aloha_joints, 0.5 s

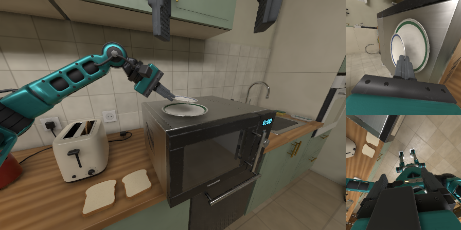R joints 164 -5 -115 58 -13 110 -120, 279 50 489, 0 0 -100, 0 -100 0, 94. L joints 104 59 -72 99 -74 65 -97, 523 187 355, 54 -59 -60, -35 50 -79, 2. Torso joints 222. Camera 127 32 437, 88 32 -34, 34 -94 0
[1.822, 1.033, -1.261, 1.736, -1.296, 1.140, -1.697, 0.02, 2.865, -0.087, -2.007, 1.014, -0.229, 1.922, -2.095, 1.00, 0.222]

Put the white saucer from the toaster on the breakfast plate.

[1.815, 1.045, -1.299, 1.763, -1.306, 1.094, -1.689, 0.00, 2.865, -0.086, -2.007, 1.018, -0.229, 1.918, -2.094, 1.00, 0.223]
